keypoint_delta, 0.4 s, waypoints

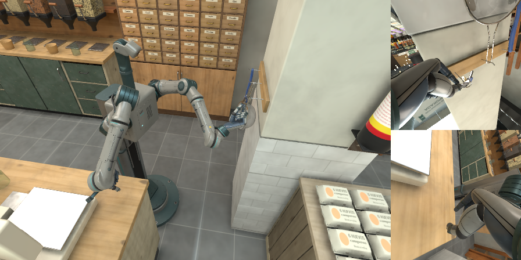R -364 892 557, 31 94 15, -65 10 76, 17, tips 15 22 122, 15 72 123, 6 37 87, -8 32 78, -18 32 70. L 238 626 843, 21 -85 48, -96 -27 -4, 0, tips 17 -48 122, 16 -60 122, 6 -35 76, -8 -29 64, -17 -30 57. Camera 1897, 1 68 73, 100 -2 0

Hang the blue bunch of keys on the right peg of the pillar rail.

R500500500503499497497500503t500500500i500500500m500500499r500500500l500500500 L504492496500499500500499499t498491496i501507498m501501497r499500500l500500500
